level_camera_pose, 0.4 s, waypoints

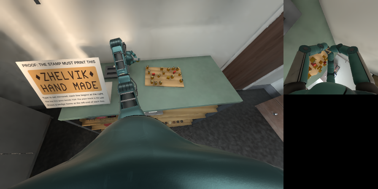R -44 503 623, 57 56 59, 54 -81 24, 14, tips 0 -19 152, 6 4 146, -17 10 152. Base. Camera 599, 0 86 51, 100 0 0
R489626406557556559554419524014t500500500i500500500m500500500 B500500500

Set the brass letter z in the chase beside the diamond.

R480626402564567537576437483000t500510496m513493493
